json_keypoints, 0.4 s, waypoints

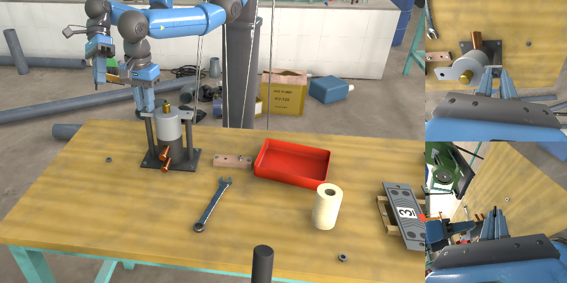R 609 -162 225, 58 34 -74, -18 -84 -52, 5. L 628 9 185, 0 0 -100, 7 -100 0, 20. Base. Camera 1307 555 662, -73 -36 -58, -43 90 -2
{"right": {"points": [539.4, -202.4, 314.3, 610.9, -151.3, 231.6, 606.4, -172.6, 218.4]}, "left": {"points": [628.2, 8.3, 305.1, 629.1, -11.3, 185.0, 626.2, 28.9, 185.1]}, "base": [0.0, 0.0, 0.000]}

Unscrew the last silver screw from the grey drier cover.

{"right": {"points": [539.3, -202.4, 314.4, 610.4, -153.6, 230.3, 606.8, -170.3, 219.9]}, "left": {"points": [627.7, 8.7, 304.7, 630.3, -0.7, 184.7, 624.0, 18.6, 184.8]}, "base": [-0.1, -0.1, 0.000]}
